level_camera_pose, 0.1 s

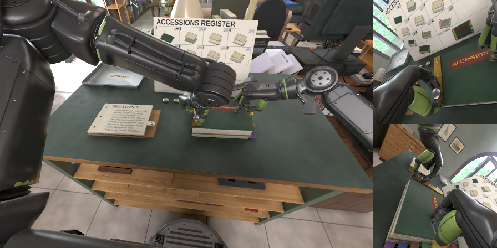R 185 364 380, -34 93 12, -89 -36 30, 0, tips 21 44 80, 17 51 125, 6 44 75, -10 40 66, -20 34 61. L 36 354 338, -1 100 0, 29 0 -96, 29, tips 14 -25 124, 24 -68 125, 6 -70 125, -10 -40 61, -22 -40 56. Base. Head 7 49. Camera 433, 0 75 66, 100 0 0
R546591345466593512411464530000t500500500i500500500m500500500r500500500l500500500 L509588334499600500529500404029t500500500i500500500m500500500r500500500l500500500 B500500500 E500500

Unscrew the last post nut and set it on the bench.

R546594345468594510411466530000i500497499m500499499 L509589334499600499480499402021t501491499i499503500m500502499r500500504l501501503
